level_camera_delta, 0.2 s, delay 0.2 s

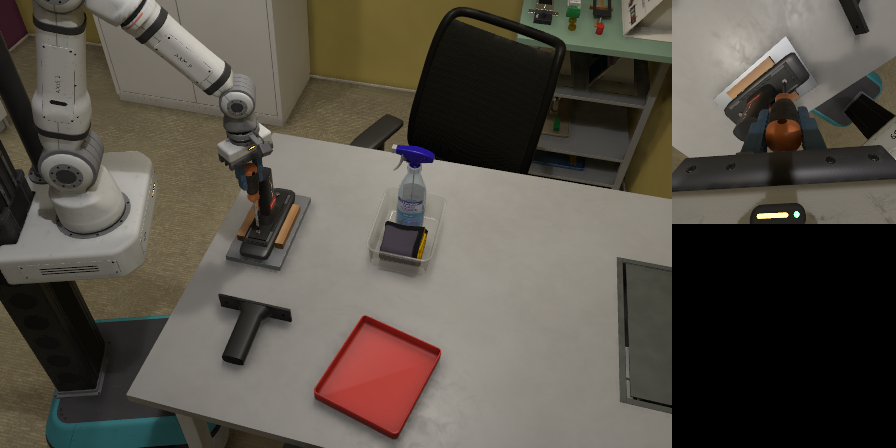R -205 967 1073, 1 100 0, -75 1 -67, 32. Base. Camera 1199, -1 72 69, 100 1 0

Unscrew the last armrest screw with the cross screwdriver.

R501501499500600500490
